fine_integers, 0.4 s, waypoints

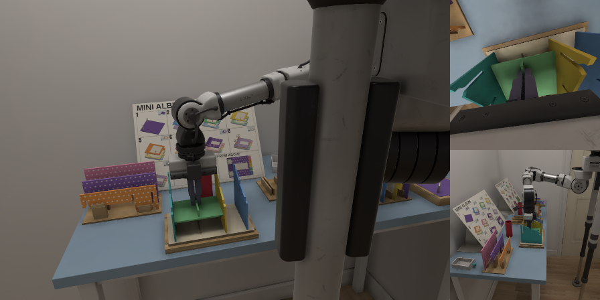R 521 311 77, 0 0 -100, 15 -99 0, 3. Base. Camera -127 257 443, 94 -4 -34, -6 -100 -5
52052,31141,7667,-31314,-2330,-41,274,0,0,0

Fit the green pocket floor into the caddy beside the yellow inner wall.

51923,31126,7668,-31303,-2331,-65,2174,0,-2,-1
